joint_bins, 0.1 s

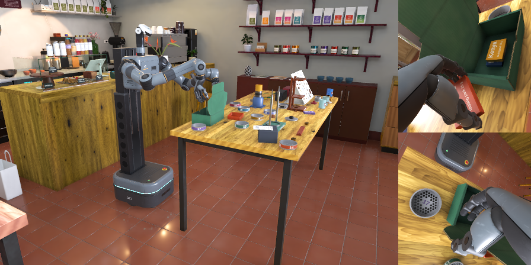R joints 64 38 -37 80 77 -102 -115, 672 -152 203, 57 -1 -82, -75 39 -53, 50, tips 17 14 124, 27 80 125, 6 80 124, -16 80 121. L joints 30 37 -17 105 55 -80 -10, 613 178 127, 1 1 -100, -71 71 -1, 80, tips 16 1 124, 28 -95 125, 6 -95 125, -17 -95 121. Torso joints 632. Base. Camera 1518 -1899 615, -43 85 -32, 89 45 0

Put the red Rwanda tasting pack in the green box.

128 128 128 128 128 128 128 131 128 128 128 128 128 128 128 128 128 128 128 128 137 123 122 123 137 125 116 173 128 128 128 128 128 128 128 128 128 128 128 128 128 128 128 128
